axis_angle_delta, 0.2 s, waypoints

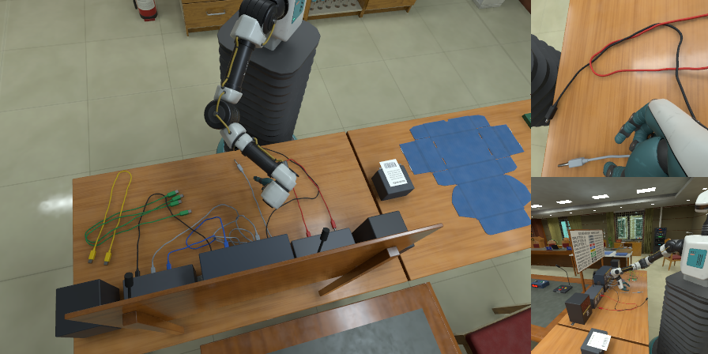R 228 -473 84, -81 19 -55, 57 49 -66, 15, tips 15 26 124, 15 68 126, 7 43 74, -10 40 66, -21 39 59. Base. Camera 453 -997 1231, -17 42 -89, 86 51 8

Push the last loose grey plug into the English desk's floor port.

position: -1.2 0.0 -0.1; rotation: 0.67 -0.44 0.60 10.8; gripper: 1.5; thumb: 0.0 0.0 0.0; index: 0.0 0.0 0.0; middle: -0.1 0.0 0.0; ring: 0.0 0.0 -0.1; little: 0.1 0.0 -0.1
base: 0.0 0.0 0.0
